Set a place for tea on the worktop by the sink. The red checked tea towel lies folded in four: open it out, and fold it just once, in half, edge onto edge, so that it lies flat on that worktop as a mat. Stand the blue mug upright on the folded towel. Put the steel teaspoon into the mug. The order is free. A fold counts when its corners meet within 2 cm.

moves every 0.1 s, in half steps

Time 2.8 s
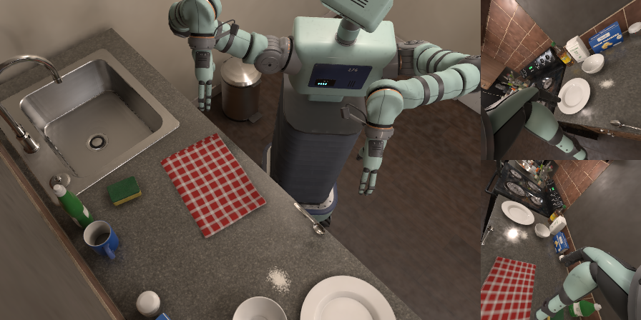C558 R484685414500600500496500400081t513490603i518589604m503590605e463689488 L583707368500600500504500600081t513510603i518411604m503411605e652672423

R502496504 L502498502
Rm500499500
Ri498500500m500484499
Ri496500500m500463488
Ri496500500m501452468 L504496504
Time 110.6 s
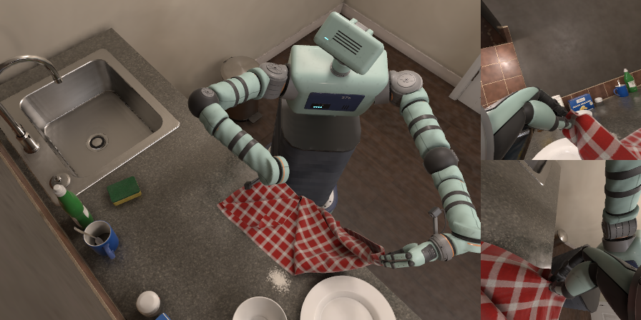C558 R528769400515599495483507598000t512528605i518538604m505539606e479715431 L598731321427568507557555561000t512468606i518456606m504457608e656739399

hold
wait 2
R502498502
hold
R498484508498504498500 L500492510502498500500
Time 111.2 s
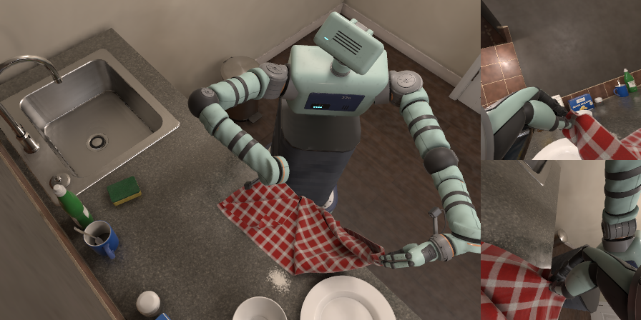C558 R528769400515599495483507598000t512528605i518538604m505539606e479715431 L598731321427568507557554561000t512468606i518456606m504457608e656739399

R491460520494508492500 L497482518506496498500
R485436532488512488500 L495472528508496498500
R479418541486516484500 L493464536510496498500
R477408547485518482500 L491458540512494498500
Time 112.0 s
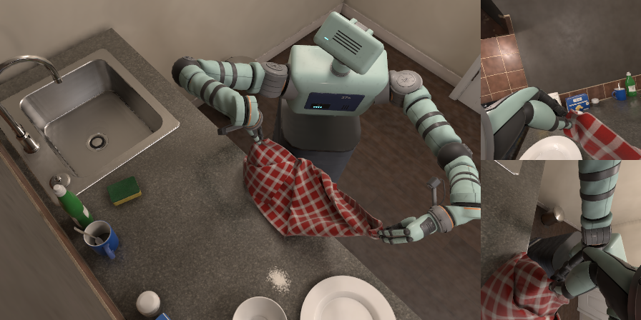C558 R520737414532590471508528596000t512528605i518538604m505539606e465712460 L594719333430570512554542573000t512468606i518456606m504457608e666735401

R474408557483520480500 L489446544514492498500
R472412559483520480500 L489446544512494496500
R472420559481520481500 L491448540512494496500
R472426559481520479500 L491450538514494496500
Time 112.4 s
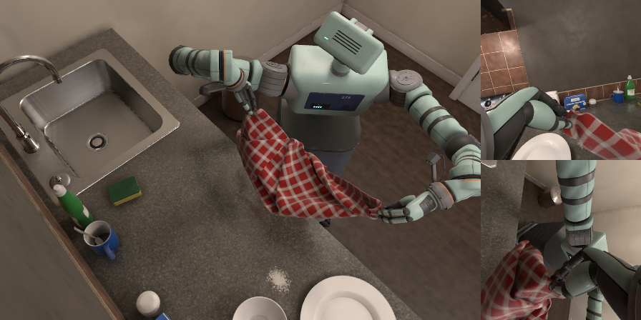C558 R513715427540577451530540587000t512528605i518538604m505539606e461715475 L591706343431571515550531580000t512468606i518456606m504457608e668727403

R472430559481520477500 L493452538516494498500
R470432563481522477500 L491450538516492498500
R470434565481522479500e493528534 L491448538514492496500
R470436567481522479500 L491446540514494496500
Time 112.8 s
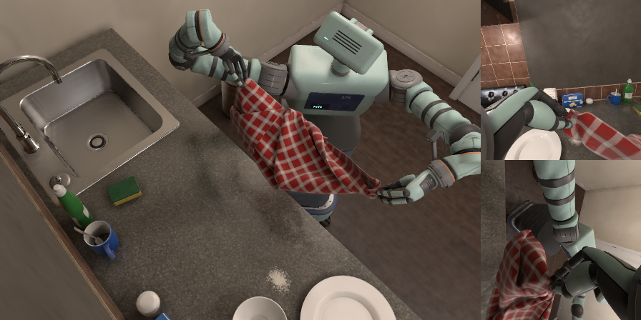C558 R506700440542561433551545573000t512528605i518538604m505539606e459721485 L589696351432571520546520586000t512468606i518456606m504457608e667717405

R468438569481522477500 L491446542514494496500
R468440567479522477500 L493444542514492496500
R470440567479520479500 L493444540514492496500
R472442563481520479500e503500518 L491448538514494498500
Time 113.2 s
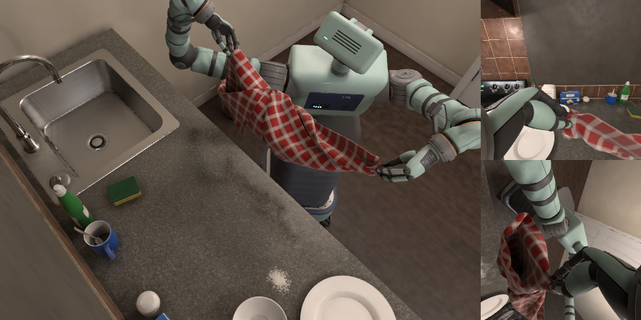C558 R499688453539545420568544558000t512528605i518538604m505539606e459725490 L587685359433571524542510590000t512468606i518456606m504457608e664707409

R476446557483518480500e502496514 L493452534512494498500
R480454551486516484500 L495458532510494498500
R483460545488514486500 L497464528510494498500
R485466536490512486500 L497470522508496498500
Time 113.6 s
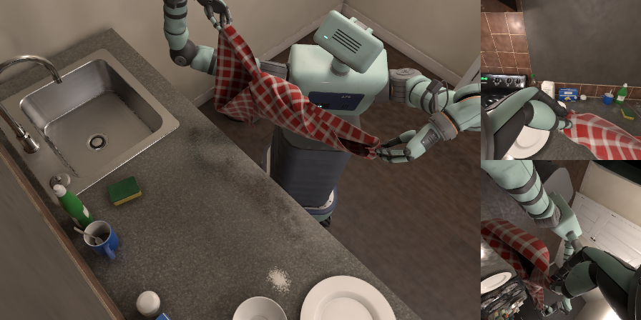C558 R493676466532528409582539541000t513528605i518538604m505539606e459723491 L585675367434570527538500593000t513468606i518456606m504457608e660699412

R489470528492508490500 L499474518506498498500
R493480520494506494500 L498482512
L502490506500498500500
R504494504 L504496504
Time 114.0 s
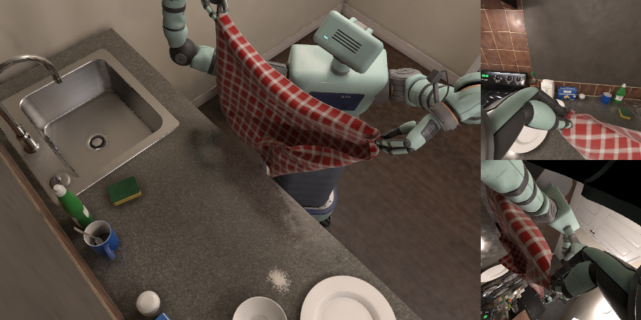C558 R490672470529522407586537535000t513528605i518538604m505539606e459721490 L584671369434570528536497593000t513468606i518456606m504457608e657696414

hold
hold
hold
hold
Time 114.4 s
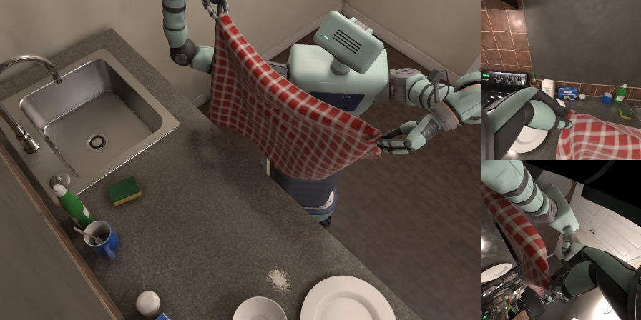C558 R491672470529522407586537535000t513528605i518538604m505539606e459721490 L584671369434570528536497593000t513468606i518456606m504457608e657696414

R502496504 L502496502
L504498500
hold
hold
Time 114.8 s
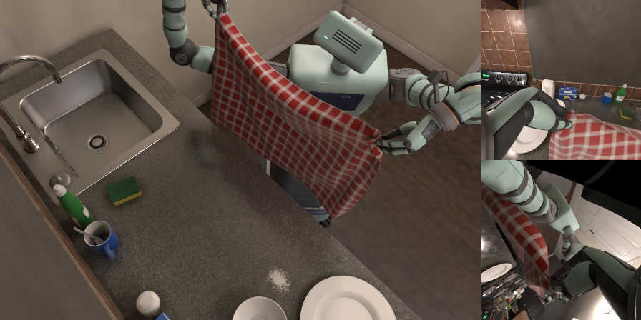C558 R491672470529522407586537536000t513528605i518538604m505539606e459721490 L584672369434570528536497593000t513468606i518456606m504457608e657696414

hold
R502496504
hold
hold
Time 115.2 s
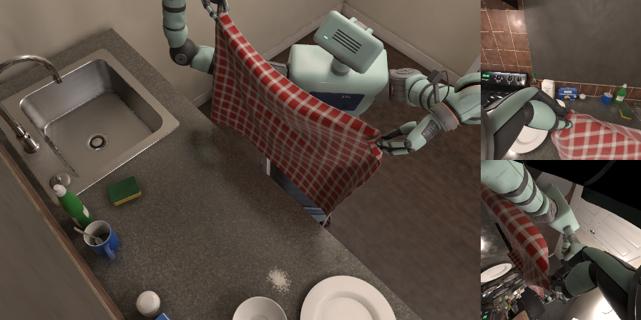C558 R491672470529522407586537536000t513528605i518538604m505539606e459721490 L584671369434570528536497593000t513468606i518456606m504457608e657696414

hold
hold
hold
hold
